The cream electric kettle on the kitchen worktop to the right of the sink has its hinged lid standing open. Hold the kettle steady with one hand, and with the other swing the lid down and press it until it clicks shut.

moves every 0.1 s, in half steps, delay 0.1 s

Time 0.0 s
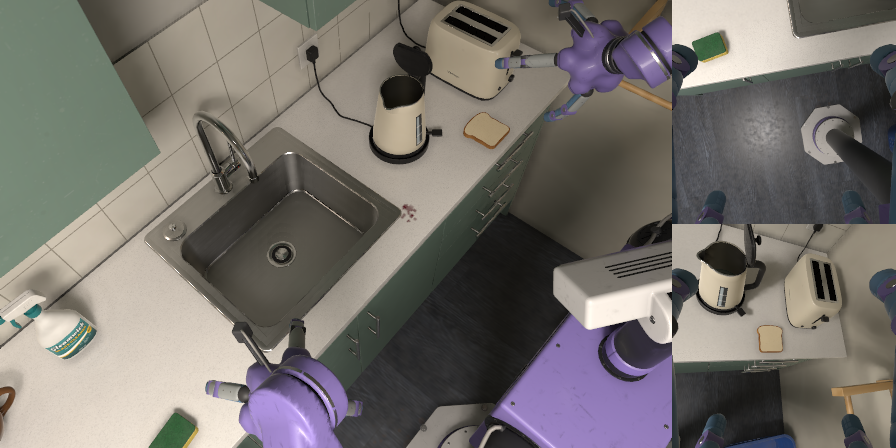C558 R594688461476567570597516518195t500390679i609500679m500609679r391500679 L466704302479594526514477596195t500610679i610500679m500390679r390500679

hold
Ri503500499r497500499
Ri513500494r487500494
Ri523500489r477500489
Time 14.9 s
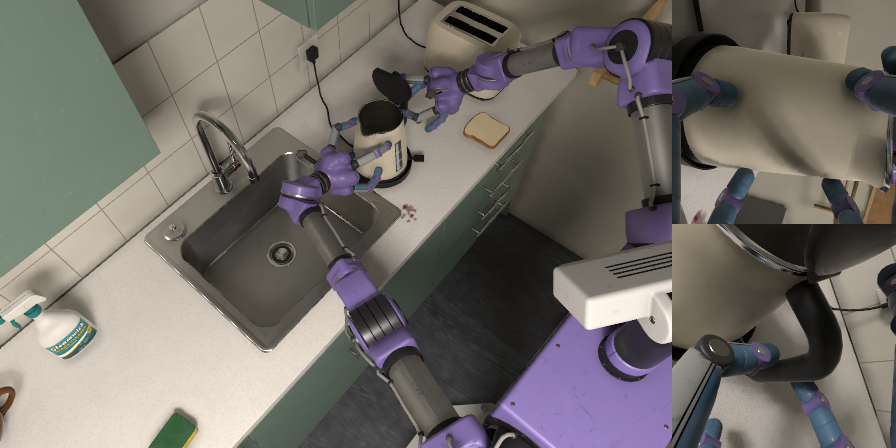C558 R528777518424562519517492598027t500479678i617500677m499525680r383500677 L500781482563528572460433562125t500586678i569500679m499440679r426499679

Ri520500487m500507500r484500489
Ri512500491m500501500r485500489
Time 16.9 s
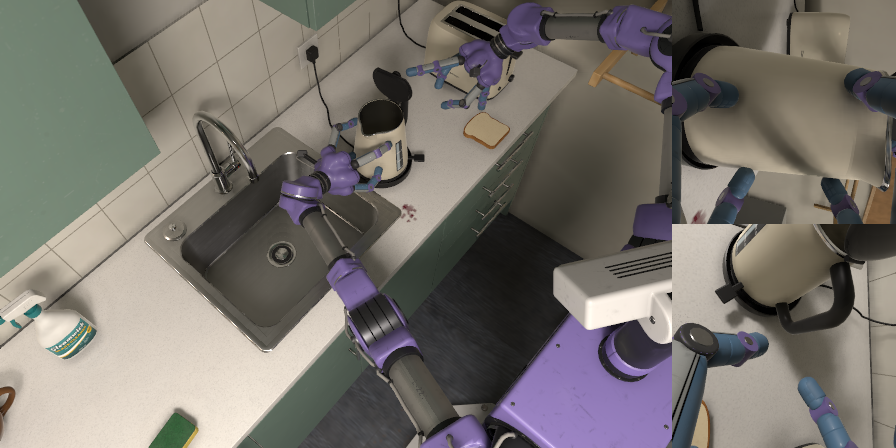C558 R553765516434575496485491598048t500466679i645500659m500534679r354500658 L500781482563528572460433562124t500585679i568500679m499441679r426498679

R471510454
R466512449499498502500
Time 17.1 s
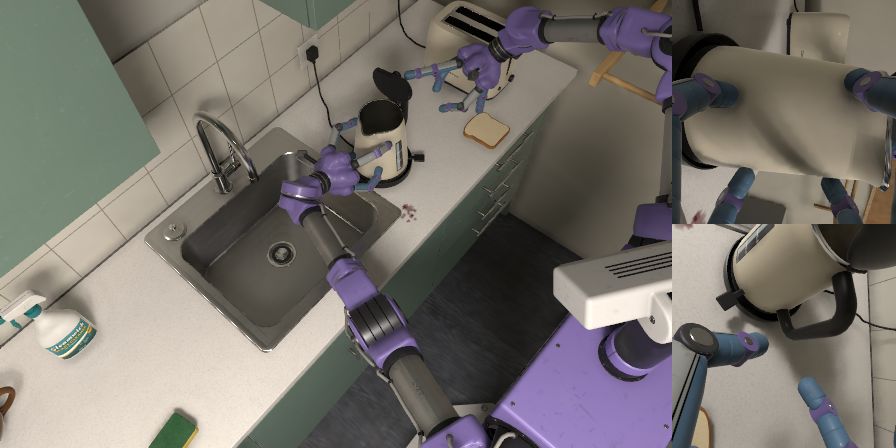C558 R551765513434575496484492598048t500466679i645500659m500534679r354500658 L500781482563528572460433562124t500585679i568500679m499441679r426498679

R463514446499500502500
R463518446
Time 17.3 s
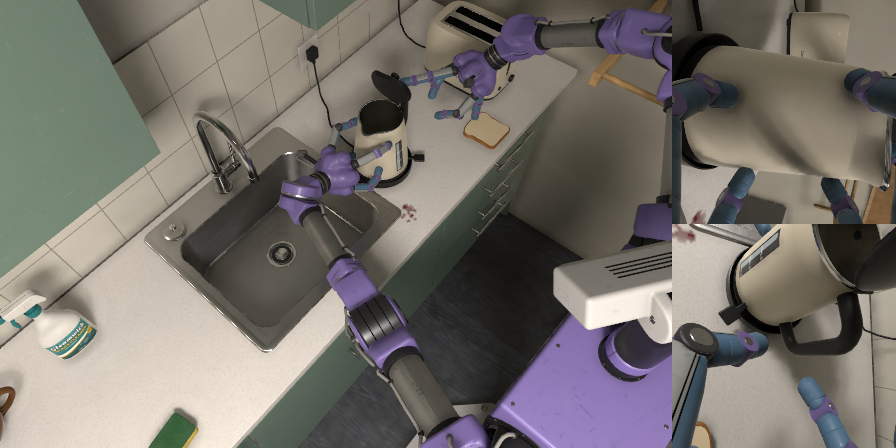C558 R547767507433574495484492598048t500466679i645500659m500534679r354500658 L500781482563528572460433562124t500585679i568500679m499441679r426498679

R466526449500502500500
R471534452501504498500
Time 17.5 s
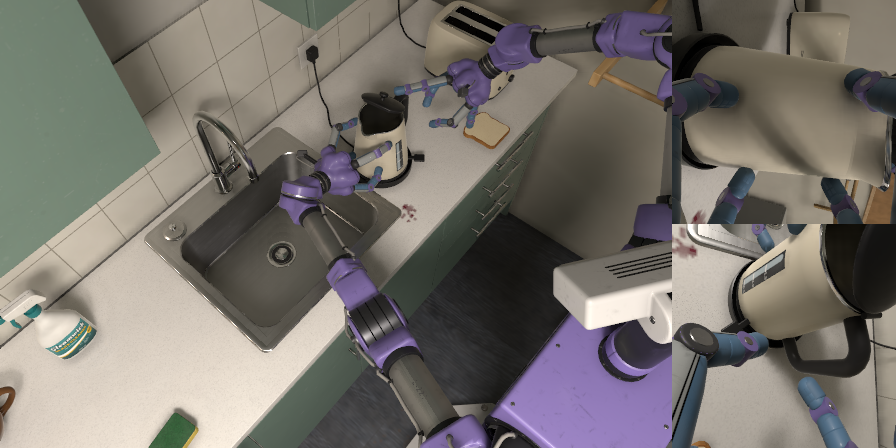C558 R543769502433574495484492598048t500466679i645500659m500534679r354500658 L500781482563528572460433562124t500585679i568500679m499441679r427498679

R480546458502506495500
R488552464503506493500
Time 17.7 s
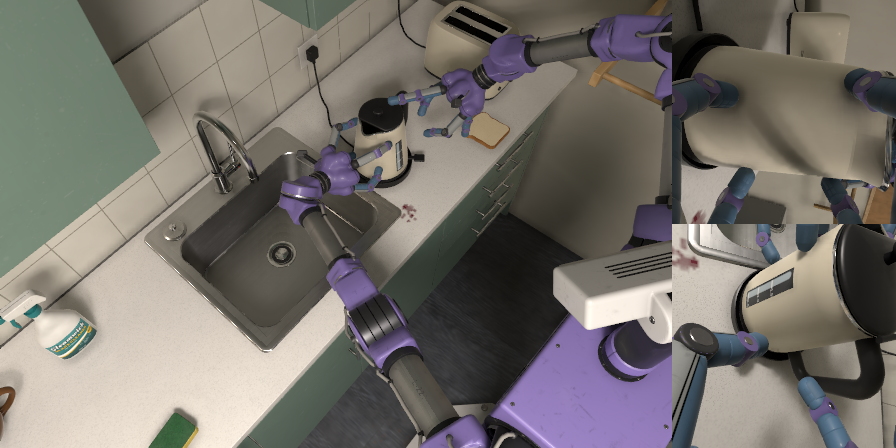C558 R540772497434575497486492599048t500466679i645500659m500534679r354500658 L500781482563528572460433562124t500584679i568500679m499441679r426498679

R496548476501504494500
R501538487500502496500
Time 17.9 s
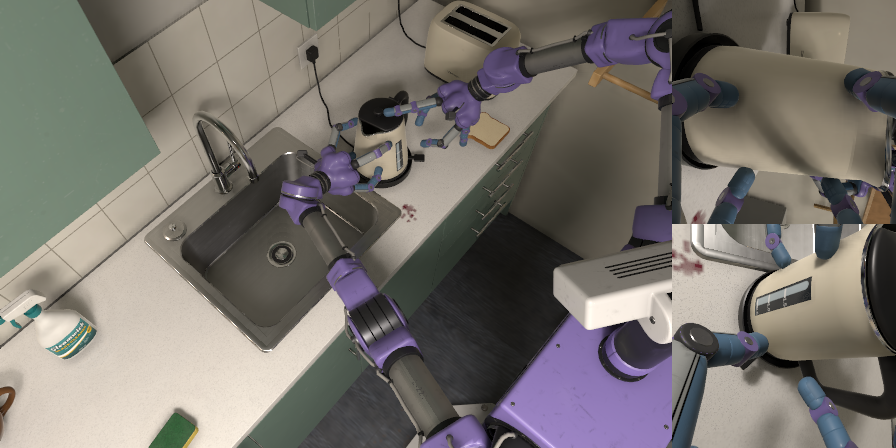C558 R538778493436577499488491599048t500466679i645500659m500534679r354500658 L500781482563528572460433562124t500584679i568500679m499441679r426498679

R502528495502502496500 Lr503501499
R502522496i501500499
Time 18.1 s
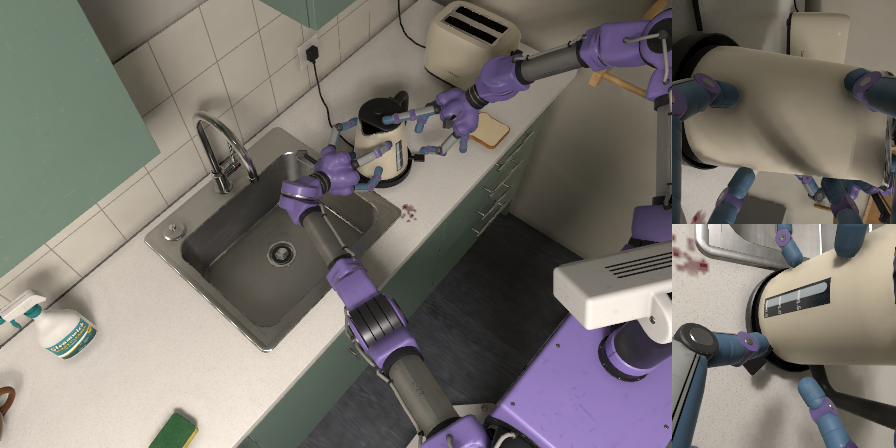C558 R538782491437577500488491599048t500466679i647500657m500534679r354500658 L500781482563528572460433562124t500584679i568500679m499441679r427498679

R501514498i500499500
R501510498500500496500
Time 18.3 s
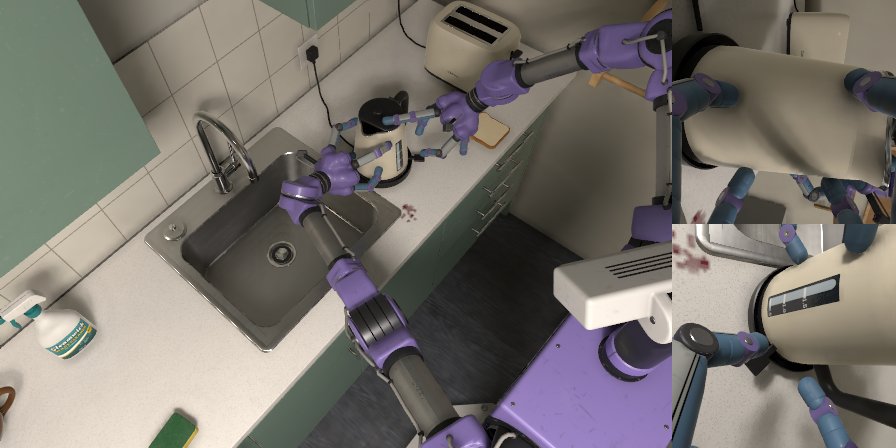C558 R539783491436577501489490599048t500466679i651501653m500534679r354500658 L500781482563528572460433562124t500584679i568500679m499441679r427498679

R501506498i496498504
Ri495498505
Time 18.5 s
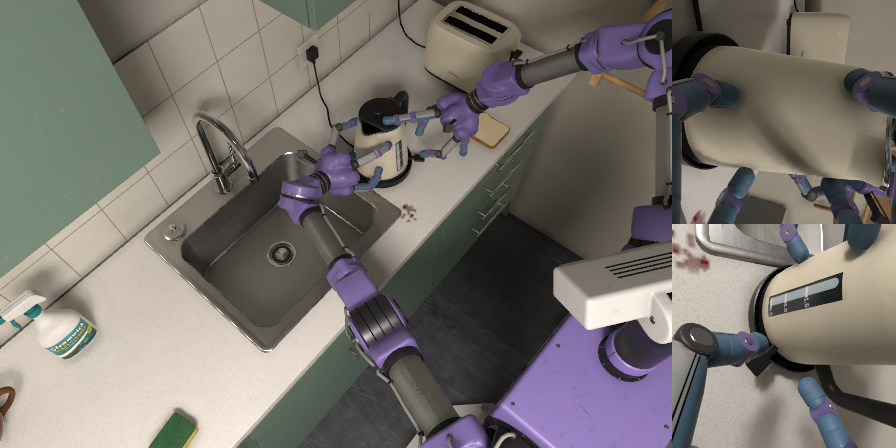C558 R539784491436577501490491599048t500466679i653501651m500534679r354500658 L500781482563528572460433562124t500584679i568500679m499441679r427498679

R500502500501498498500i494498506
R508486502498502508500i493498507
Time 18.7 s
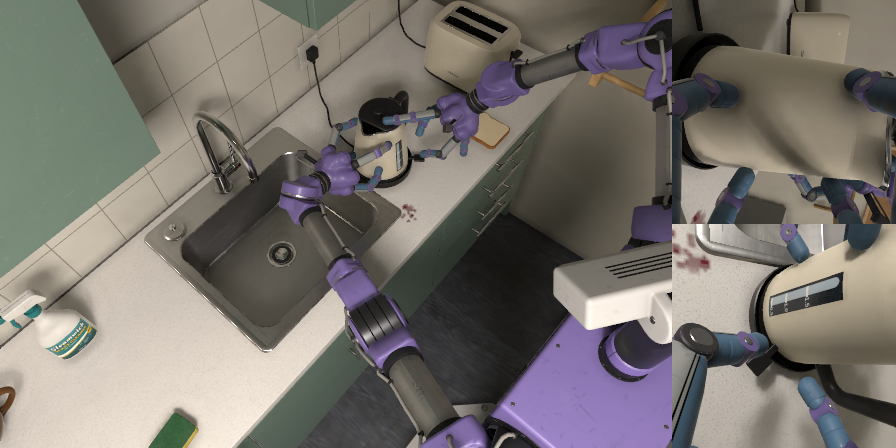C558 R539784491437577501490491599048t500466679i653501651m500534679r354500658 L500781482563528572460433562124t500584679i568500679m499441679r427498679

R515468507498506519500i493498507
R515456529500514524500i495499504
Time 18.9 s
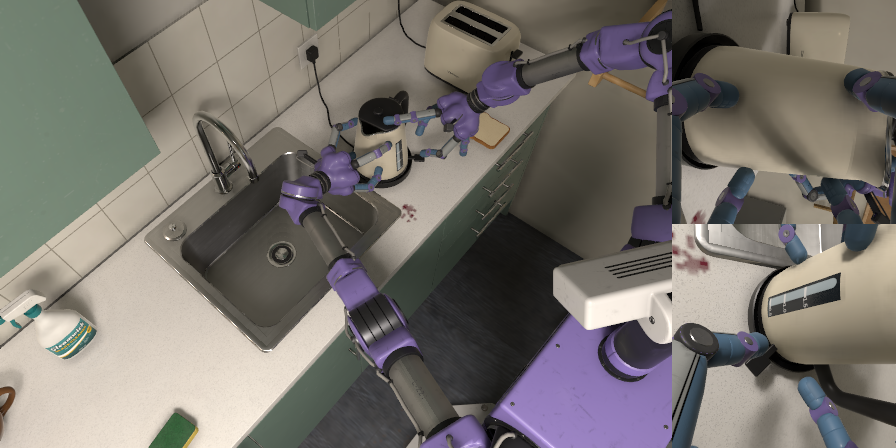C558 R539783491435576500491491599048t500466679i648499655m500534679r354500658 L500781482563528572460433562124t500584679i568500679m499441679r427498679

R511454553500520524500i501501499
R509462572501524522500i504501497
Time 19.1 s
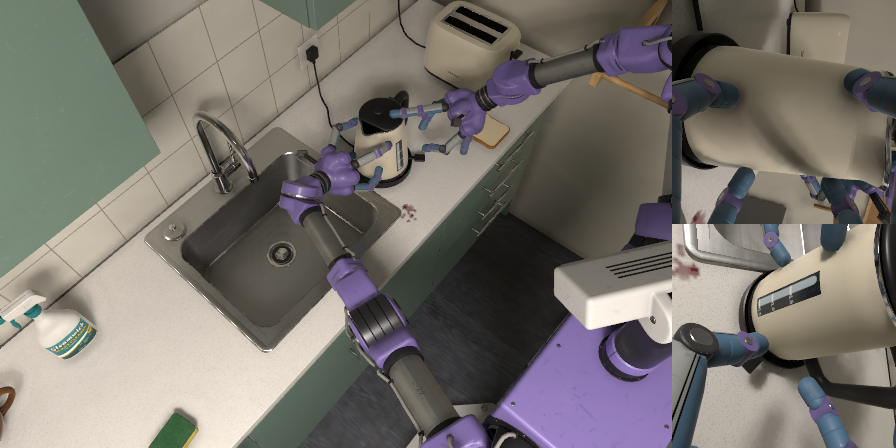C558 R541778494428569504496491599048t500466679i643499660m500534679r354500658 L501781482563528572460433562124t500584679i568500679m499441679r427498679

R507472580501526518500i505501496
R494486581499524511500
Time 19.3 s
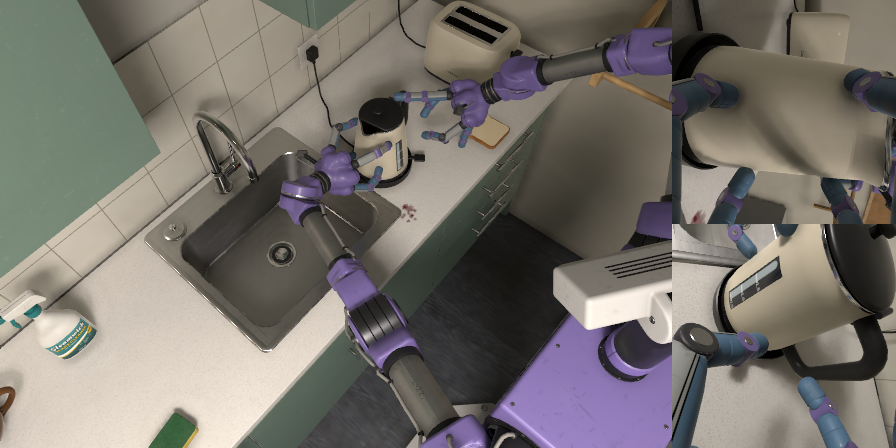C558 R542773501423563510505491599048t500466679i643499661m500534679r354500658 L500781482563528572460433562124t500584679i568500679m499441679r427498679

R478500573500520504500
R453518551499510497500
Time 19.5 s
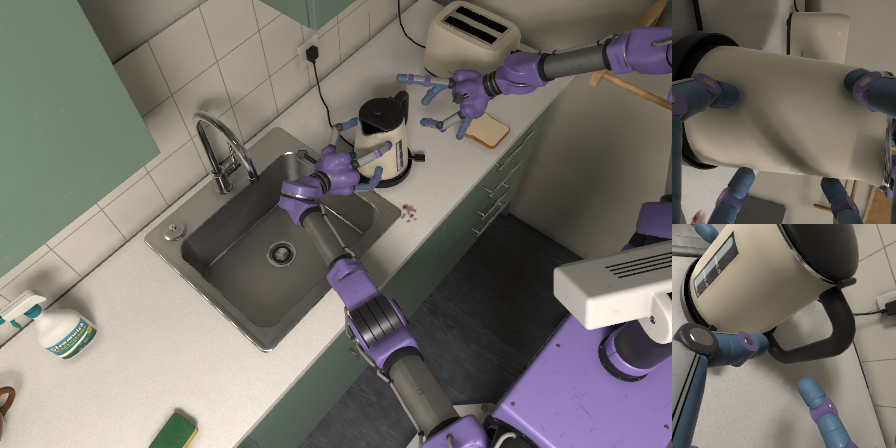C558 R541772510422560517515492599048t500466679i645500658m500534679r354500658 L501781482563528572460433562124t500584679i568500679m499441679r427498679

R435530527498502495500
R441528515500498496500
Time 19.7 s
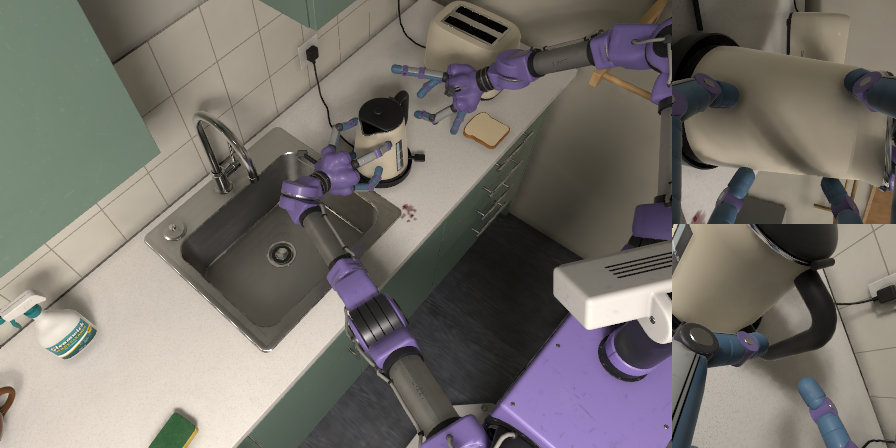C558 R537773516423560519519492598048t500466679i646500658m500534679r354500658 L501781482563528572460433562124t500584679i568500679m499441679r427498679

R462518511
R483508508
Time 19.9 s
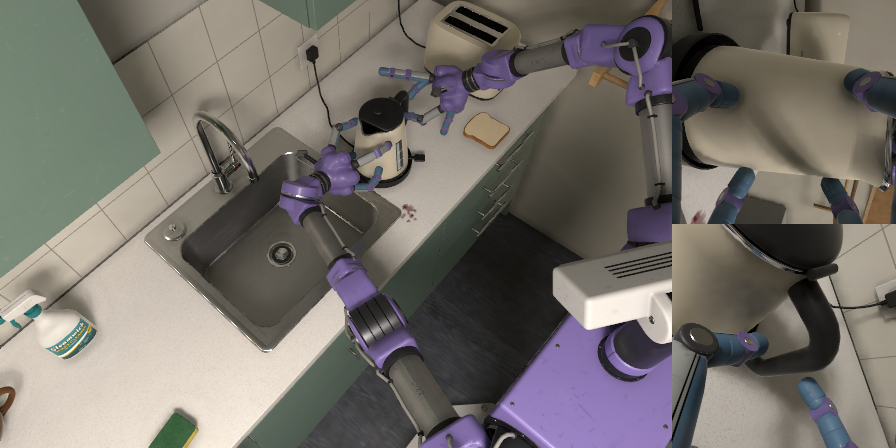C558 R530776518424562518518493598048t500466679i646500658m500534679r354500658 L500781482563528572460433562123t500584679i568500679m499441679r427498679

hold
hold
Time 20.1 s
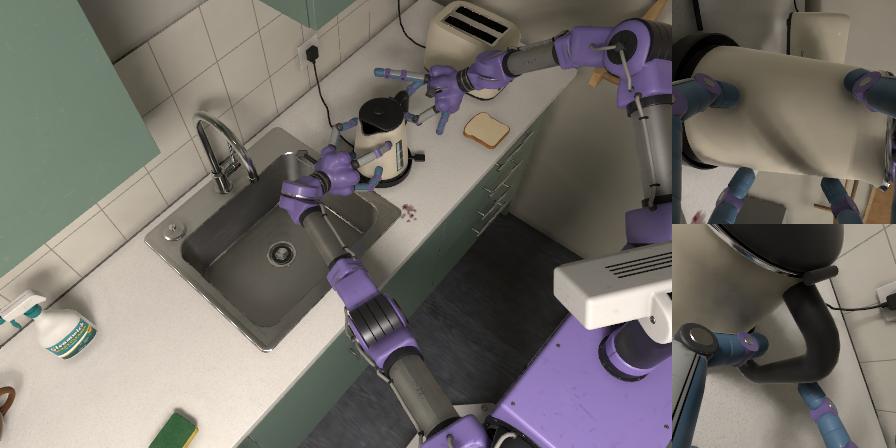C558 R528777519424562518517492598048t500466679i646500658m500534679r354500658 L500781482563528572460433562123t500584679i568500679m499441679r427498679

Rt500505500m500495500
hold
